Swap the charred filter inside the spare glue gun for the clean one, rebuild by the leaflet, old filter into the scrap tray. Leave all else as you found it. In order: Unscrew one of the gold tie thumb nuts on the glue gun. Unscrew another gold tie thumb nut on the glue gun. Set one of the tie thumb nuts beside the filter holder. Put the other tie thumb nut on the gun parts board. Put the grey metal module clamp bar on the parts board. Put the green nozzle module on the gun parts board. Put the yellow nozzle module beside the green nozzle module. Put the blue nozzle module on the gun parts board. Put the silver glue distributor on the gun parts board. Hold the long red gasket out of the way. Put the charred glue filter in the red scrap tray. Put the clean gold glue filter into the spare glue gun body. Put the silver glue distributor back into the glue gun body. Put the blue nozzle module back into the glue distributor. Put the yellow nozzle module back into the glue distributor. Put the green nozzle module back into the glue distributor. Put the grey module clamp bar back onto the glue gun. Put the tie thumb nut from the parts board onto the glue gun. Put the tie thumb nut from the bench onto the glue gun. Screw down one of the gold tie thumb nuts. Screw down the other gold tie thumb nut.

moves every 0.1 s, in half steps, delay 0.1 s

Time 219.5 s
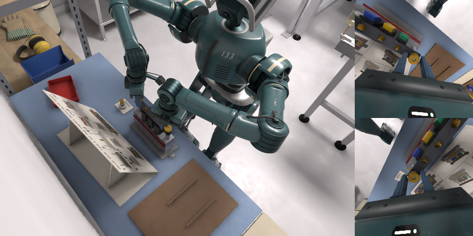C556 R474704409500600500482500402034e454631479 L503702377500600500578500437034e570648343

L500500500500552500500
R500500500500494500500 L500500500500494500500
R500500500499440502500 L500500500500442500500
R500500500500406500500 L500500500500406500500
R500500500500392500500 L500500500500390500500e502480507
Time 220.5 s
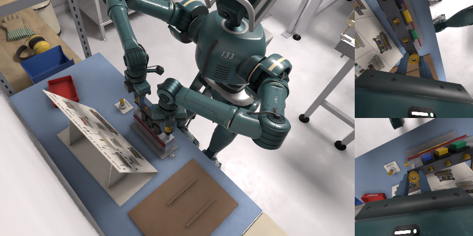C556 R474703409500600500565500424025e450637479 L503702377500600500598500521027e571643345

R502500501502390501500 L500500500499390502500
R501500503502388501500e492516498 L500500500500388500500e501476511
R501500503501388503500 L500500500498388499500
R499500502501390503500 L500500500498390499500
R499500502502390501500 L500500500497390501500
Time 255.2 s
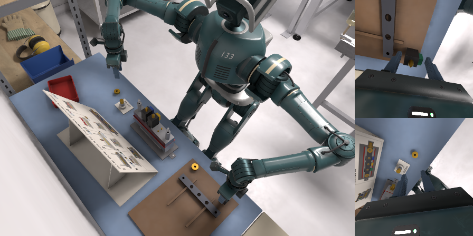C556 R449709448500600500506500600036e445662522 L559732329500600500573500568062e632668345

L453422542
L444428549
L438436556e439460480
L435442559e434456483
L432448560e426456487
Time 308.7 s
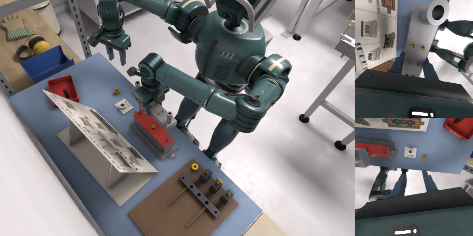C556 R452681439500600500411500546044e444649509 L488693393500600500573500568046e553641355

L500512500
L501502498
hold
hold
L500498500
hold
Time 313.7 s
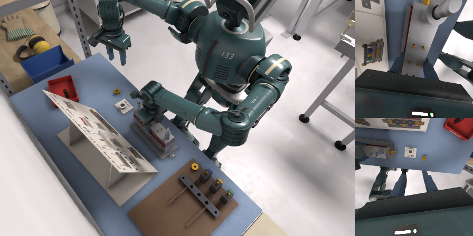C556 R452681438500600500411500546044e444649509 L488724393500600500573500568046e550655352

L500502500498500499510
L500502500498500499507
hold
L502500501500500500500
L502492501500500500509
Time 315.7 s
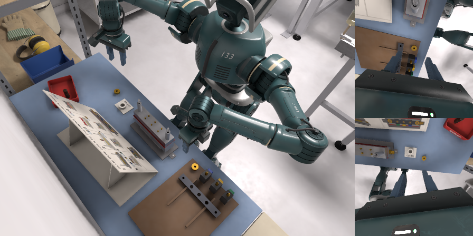C556 R452681439500600500411500546044e444649509 L529704358500600500573500568062e602652338

L566560445
L556564455
L538558468
L520546483
L506530496
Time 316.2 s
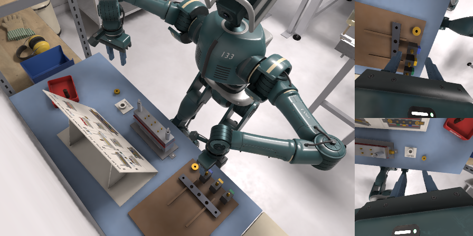C556 R452681438500600500411500546044e444649509 L541719347500600500574500568062e616662339

L500518500
L500510500
L500504500
hold
hold
L500522500
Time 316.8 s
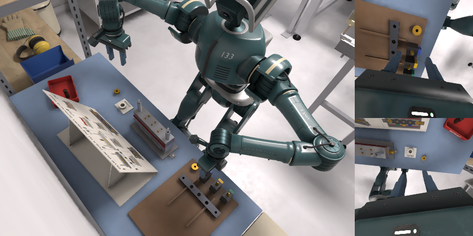C556 R452681438500600500411500546044e444649509 L542722347500600500573500568062e616663338

L498544499500498500500e492508498
L499554502e492506498
L500552500e492510498
L500540500
L500526500500500500477
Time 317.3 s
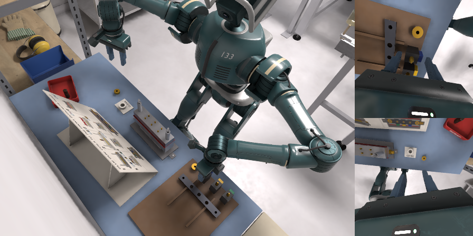C556 R452681438500600500411500546044e444649509 L541732347500600500573500569062e615665338

L500514500
L500506500
L500502500
hold
hold
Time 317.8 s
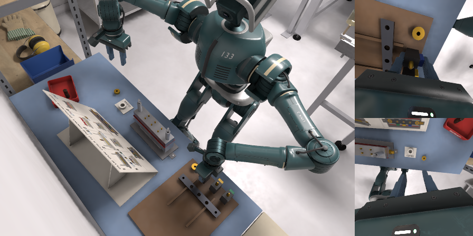C556 R452681439500600500411500546044e444649509 L541736347500600500573500569046e614666338

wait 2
L500488500
L499474504
L495456523
L491444548
L481440572
L474444586
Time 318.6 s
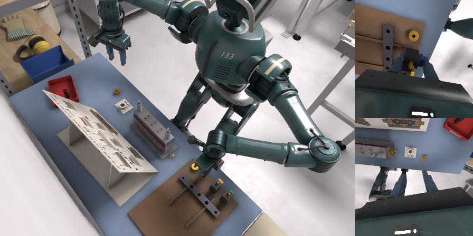C556 R452681438500600500411500546044e444649509 L540726355500600500573500569046e612662337

L466450592e432460495
L458454592
L449456589
L440458584
L427462577
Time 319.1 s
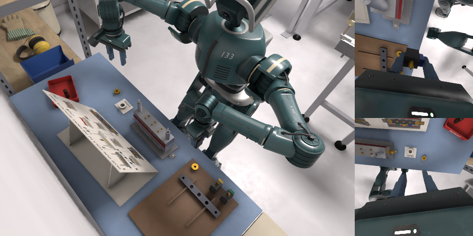C556 R452681438500600500411500546044e444649509 L531714377501600500573500568046e594654337

L419464571e392464530
L412468560e397468539
L406472552499502502500e404476543
L401478542
L395482532
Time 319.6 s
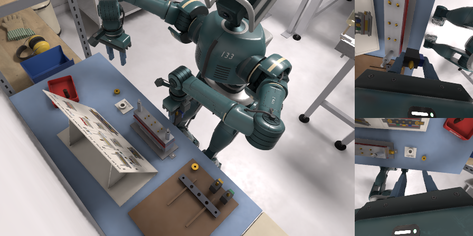C556 R452681438500600500411500546044e444649509 L509705395501600500573499568046e565645346

L399494520
L408504512
L436518505
L466526500
L486522498
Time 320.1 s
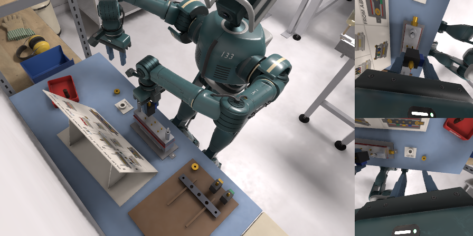C556 R452681439500600500411500546044e444649509 L484705402501600500573500568046e545647359

L496514499
hold
L501502498
hold
hold
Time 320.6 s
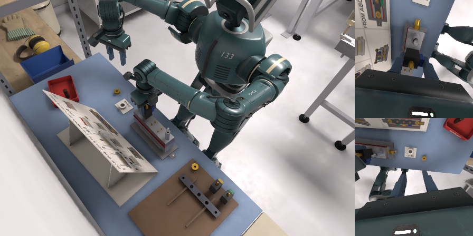C556 R452681438500600500411500546044e444649509 L483708402500600500573500568046e544649359

hold
L500500500
L500502500
L500506500
L500508500
L500508500
L502508501
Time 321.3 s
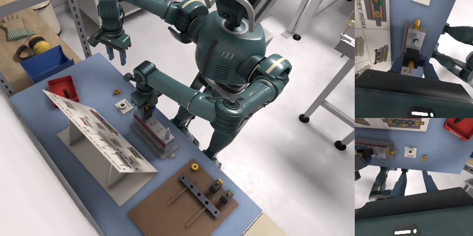C556 R452681438500600500411500546044e444649509 L482710401500600500573500568046e544650359

L502510501
L500510500
L500506500
hold
hold
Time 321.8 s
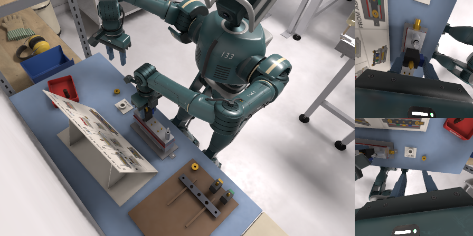C556 R452681438500600500411500546044e444649509 L483712402500600500573500568046e544651358

L500500500500500500510
L500500500500500500507
hold
hold
L501488498500500500510
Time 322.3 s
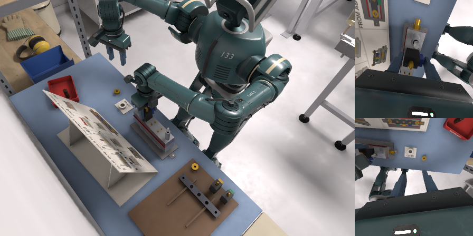C556 R452681438500600500411500546044e444649509 L483712402500600500573500568053e544651358

L503466497
L515444486
L533430471
L548432455
L563450440e574474461
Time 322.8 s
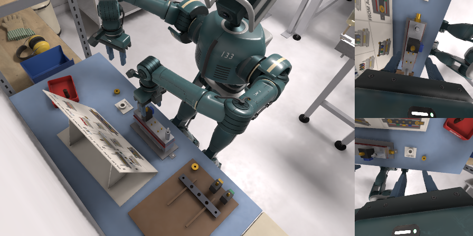C556 R452681439500600500411500546044e444649509 L489698395500600500573501568063e552644354

L574470433
L578486428
L578496428
L580506427
L579514429
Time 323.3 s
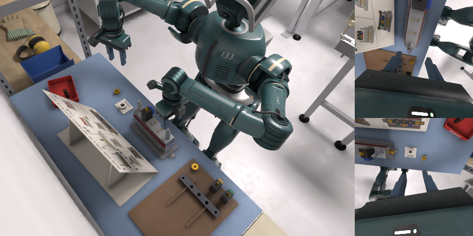C556 R452681438500600500411500546044e444649509 L508694378499600500573501568063e572644344

L578520428e596524476
L578524428e593526484
L577528430e593530490
L576534432
L574536433
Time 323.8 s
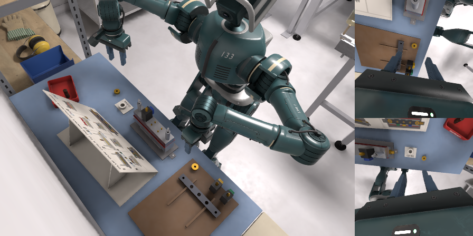C556 R452681438500600500411500546044e444649509 L529700358500600500573501568063e598651338

L572542433501500498500
L571548435
L564552443
L553554452
L536552465
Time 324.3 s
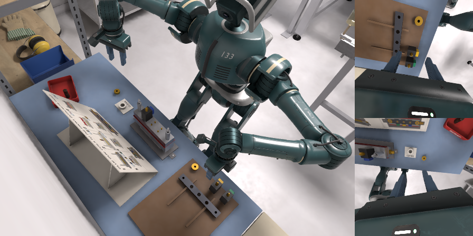C556 R452681438500600500411500546044e444649509 L547713341500600500573500568063e621662340

L518542483
L506530496
L500518500
L499510502
hold
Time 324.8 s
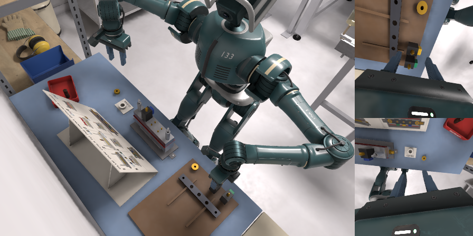C556 R452681438500600500411500546044e444649509 L551722337500600500573500568063e626666342

hold
hold
L497520501500496500500
L497542501500494500500e494502498
L497554501
L500552500
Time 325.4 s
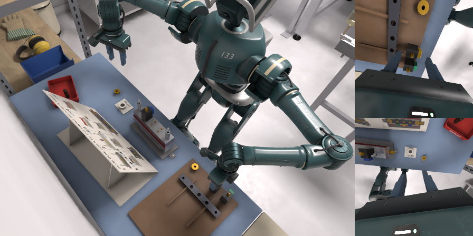C556 R452681438500600500411500546044e444649509 L551727338500600500572500570063e626667341

L502542501
L500528500500500500477
L500514500
L500506500
hold
